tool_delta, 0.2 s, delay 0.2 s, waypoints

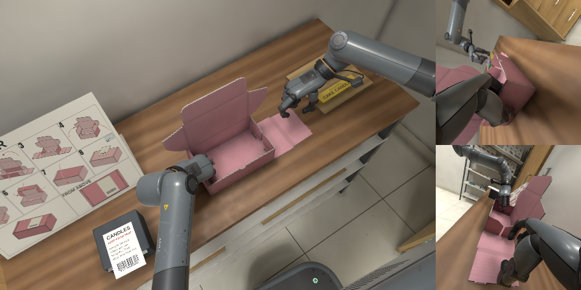R 167 790 522, -15 96 -26, -95 -21 -22, 28, tips 18 16 108, 27 77 109, 6 44 75, -13 40 67. L -112 822 356, -15 91 39, -88 6 -47, 3, tips 17 -37 122, 24 -57 123, 6 -57 123, -14 -43 57. Base. Camera 858, -7 88 48, 100 7 0

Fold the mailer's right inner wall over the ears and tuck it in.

R490485510513482477501t500500500i501500501m500500500r500500500 L503500507500501501497t503477490i499512495m500512495r500500500 B500500500
